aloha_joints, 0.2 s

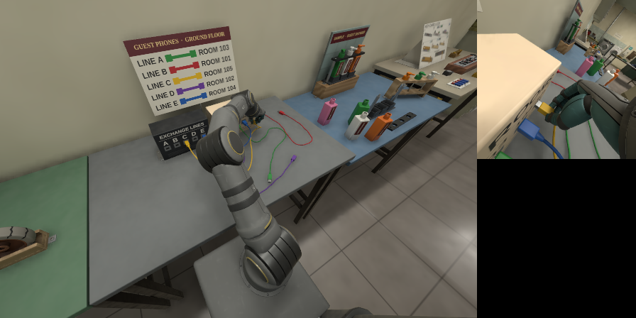R joints -14 46 -57 79 14 40 65, 565 -286 68, 30 0 -96, 1 -100 0, 7, tips 12 27 104, 17 48 105, 4 45 105. Torso joints 450. Base. Camera 7 119 580, 57 -32 -75, -49 -87 0
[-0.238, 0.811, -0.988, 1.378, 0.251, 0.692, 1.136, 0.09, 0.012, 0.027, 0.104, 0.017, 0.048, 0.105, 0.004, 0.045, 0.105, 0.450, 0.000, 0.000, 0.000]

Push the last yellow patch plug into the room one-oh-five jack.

[-0.231, 0.835, -0.980, 1.331, 0.257, 0.714, 1.152, 0.00, 0.018, 0.067, 0.081, 0.017, 0.022, 0.090, 0.004, 0.031, 0.097, 0.450, 0.000, 0.000, 0.000]
